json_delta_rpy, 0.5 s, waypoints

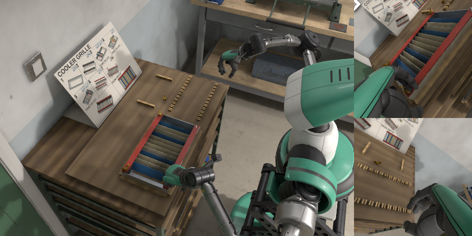R 433 -263 191, -1 0 -100, 94 -35 -1, 22, tips 15 28 125, 24 65 125, 6 65 125, -10 40 66, -22 39 60. L 436 263 82, 0 0 -100, -94 35 0, 35, tips 15 -23 125, 24 -71 126, 6 -75 126, -10 -40 66, -22 -39 59. Base. Camera 228 778 1080, 25 -61 -75, -92 -40 1

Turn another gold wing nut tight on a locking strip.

{"right": {"position": {"x": -0.5, "y": 0.3, "z": 0.5}, "thumb": {"thumb_x": 0.1, "thumb_y": 0.0, "thumb_z": 0.2}, "index": {"index_x": 0.0, "index_y": 0.1, "index_z": 0.0}, "middle": {"middle_x": 0.1, "middle_y": -0.4, "middle_z": -0.1}, "ring": {"ring_x": -0.2, "ring_y": 0.2, "ring_z": -0.1}, "little": {"little_x": 0.3, "little_y": -0.8, "little_z": -0.1}}, "left": {"position": {"x": 29.8, "y": 24.9, "z": 13.5}, "rotation": {"roll": 0.2, "pitch": 0.4, "yaw": 6.4}, "grip": 0.33, "thumb": {"thumb_x": 0.0, "thumb_y": -0.2, "thumb_z": -0.5}, "index": {"index_x": -0.7, "index_y": -0.3, "index_z": 0.1}, "middle": {"middle_x": -0.4, "middle_y": 5.4, "middle_z": -1.0}, "ring": {"ring_x": 0.0, "ring_y": 0.0, "ring_z": -0.2}, "little": {"little_x": 0.2, "little_y": 0.0, "little_z": -0.1}}, "base": {"forward": -0.2, "left": 0.0, "turn_left": 0.0}}
